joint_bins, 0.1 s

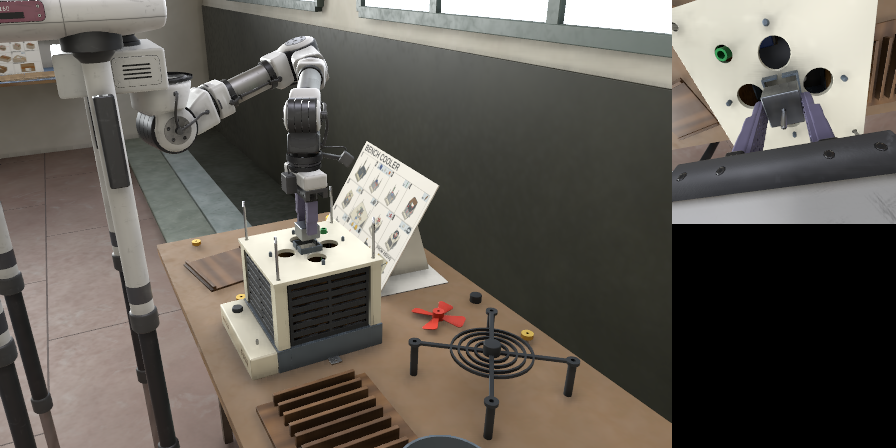R joints -15 108 88 133 75 80 -117, 449 -279 252, 0 0 -100, 0 -100 0, 39. Torso joints 690. Base. Camera 53 -1306 725, 38 84 -40, 91 -42 -2

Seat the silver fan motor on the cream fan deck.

128 128 128 128 128 128 128 65 128 128 128 128
